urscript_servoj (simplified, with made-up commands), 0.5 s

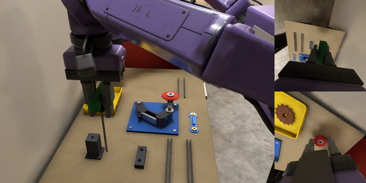R joints 136 36 21 92 -30 -69 12, 544 -321 45, 1 0 -100, 48 -88 0, 47. L joints 119 38 78 82 -25 -124 -13, 543 191 232, 0 0 -100, 98 -18 0, 21. Torso joints 691. Base. Camera 480 593 506, -2 -86 -51, -100 4 -3
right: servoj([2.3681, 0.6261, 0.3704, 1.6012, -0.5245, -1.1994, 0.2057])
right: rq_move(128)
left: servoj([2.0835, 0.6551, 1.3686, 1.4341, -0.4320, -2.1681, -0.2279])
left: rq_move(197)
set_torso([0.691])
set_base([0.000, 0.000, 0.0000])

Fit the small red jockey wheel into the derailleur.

right: servoj([2.5107, 0.5536, 0.4958, 1.9458, -0.5730, -1.1609, 0.2042])
right: rq_move(155)
left: servoj([2.0833, 0.6567, 1.3691, 1.4362, -0.4336, -2.1668, -0.2279])
left: rq_move(255)
set_base([0.000, 0.000, -0.0002])
